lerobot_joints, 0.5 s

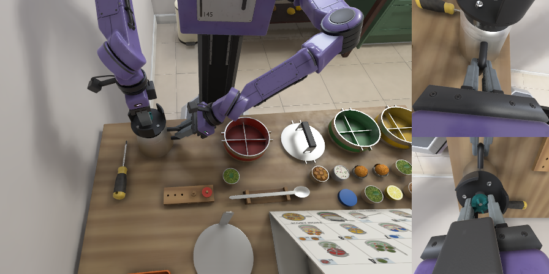R joints 149 7 9 94 4 -65 -79, 537 -230 158, 1 -1 -100, 95 31 1, 31. L joints 96 14 65 83 131 28 -57, 527 -139 60, 6 -77 -64, -100 -8 0, 14. Torso joints 703. Base. Camera 896 -50 674, -50 -1 -87, -3 100 1
{"right_j1.pos": 148.7, "right_j2.pos": 7.0, "right_j3.pos": 8.7, "right_j4.pos": 94.0, "right_j5.pos": 4.4, "right_j6.pos": -65.4, "right_j7.pos": -79.0, "right_grip.pos": 33, "left_j1.pos": 96.0, "left_j2.pos": 14.2, "left_j3.pos": 65.1, "left_j4.pos": 82.8, "left_j5.pos": 131.4, "left_j6.pos": 28.1, "left_j7.pos": -56.8, "left_grip.pos": 15, "t1.pos": 702.8, "forward.pos": 0.0, "left.pos": 0.0, "turn_left.pos": 0.0}

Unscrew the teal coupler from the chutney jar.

{"right_j1.pos": 143.4, "right_j2.pos": 25.1, "right_j3.pos": 25.3, "right_j4.pos": 94.3, "right_j5.pos": -18.1, "right_j6.pos": -74.0, "right_j7.pos": -139.4, "right_grip.pos": 0, "left_j1.pos": 96.2, "left_j2.pos": 13.9, "left_j3.pos": 64.9, "left_j4.pos": 82.6, "left_j5.pos": 131.5, "left_j6.pos": 27.9, "left_j7.pos": -56.1, "left_grip.pos": 0, "t1.pos": 702.9, "forward.pos": 0.0, "left.pos": 0.0, "turn_left.pos": 0.0}
